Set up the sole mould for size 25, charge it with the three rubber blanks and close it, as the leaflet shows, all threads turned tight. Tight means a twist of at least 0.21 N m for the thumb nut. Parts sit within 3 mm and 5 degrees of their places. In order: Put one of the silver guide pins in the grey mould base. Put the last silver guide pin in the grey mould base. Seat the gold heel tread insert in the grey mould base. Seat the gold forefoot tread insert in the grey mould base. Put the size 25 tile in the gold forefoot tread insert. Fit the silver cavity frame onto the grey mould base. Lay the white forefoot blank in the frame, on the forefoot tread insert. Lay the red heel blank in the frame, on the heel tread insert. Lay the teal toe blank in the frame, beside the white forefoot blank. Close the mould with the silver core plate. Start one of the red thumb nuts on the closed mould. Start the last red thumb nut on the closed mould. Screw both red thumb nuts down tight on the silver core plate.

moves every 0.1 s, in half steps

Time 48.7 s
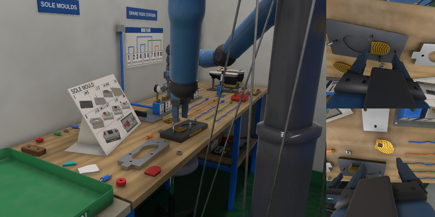C516 R512582609500600500531500595084e565525549 L520601562500600500441500419069e516544481

B500499501
B499495508
B498488520
B498479535
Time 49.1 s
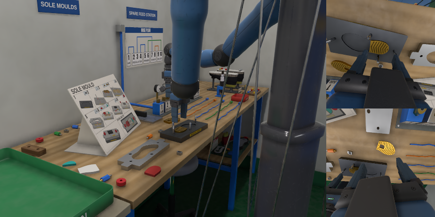C516 R508582607500600500527500596084e565525550 L518602560500600501445501417069e518544481

B497471548
B496465558
B496461566
B497458570
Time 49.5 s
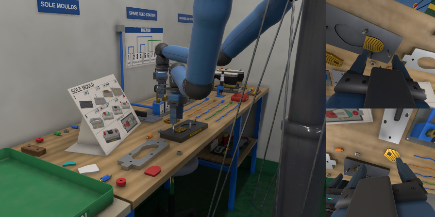C516 R497582600500600500508500600084e562525554 L515601556500600501461500408069e528544478

B497458571
B497459569
B497463563
R500500500 B497468554
